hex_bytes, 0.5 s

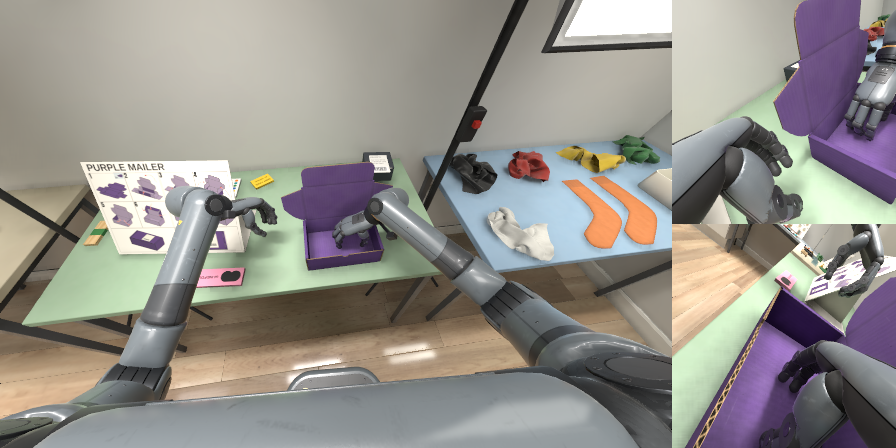R 52 642 418, 0 100 1, -100 0 4, 58, tips 17 9 124, 27 86 125, 6 83 124, -16 83 121. L -207 536 410, 35 93 -13, -34 -1 -94, 32, tips 17 -22 123, 26 -71 124, 6 -71 125, -15 -71 121. Base. Head -4 52. Camera 661, 0 79 62, 100 0 0

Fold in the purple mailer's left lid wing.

8008008008008008009537FC8C67EA7F37977F08007BB7EA8008008007F7808806800800800AB8800800800800800800800800800800800800800800800800800
